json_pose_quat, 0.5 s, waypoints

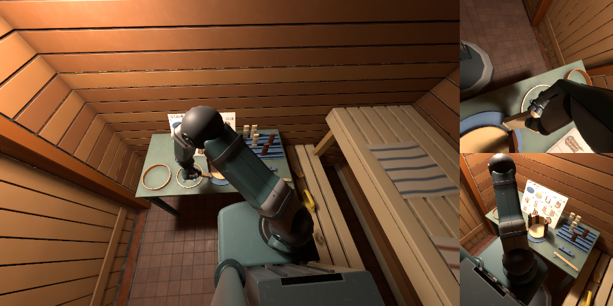R 387 330 929, 32 -47 -82, -30 77 -56, 11, tips 15 31 124, 23 56 126, 7 58 125. Base. Head -4 58. Camera 9 169 1744, 53 -4 -85, -7 -100 0
{"arm": {"position": [0.387, 0.330, 0.929], "rotation": [0.114, -0.195, 0.934, -0.278], "gripper": 0.011, "thumb": [0.015, 0.031, 0.124], "index": [0.023, 0.056, 0.126], "middle": [0.007, 0.058, 0.125]}, "base": [0.000, 0.000, 0.000], "head": [-0.067, 1.011]}

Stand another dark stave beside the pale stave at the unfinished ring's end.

{"arm": {"position": [0.388, 0.327, 0.930], "gripper": 0.018, "thumb": [0.015, 0.030, 0.124], "index": [0.023, 0.064, 0.125], "middle": [0.007, 0.063, 0.125]}}
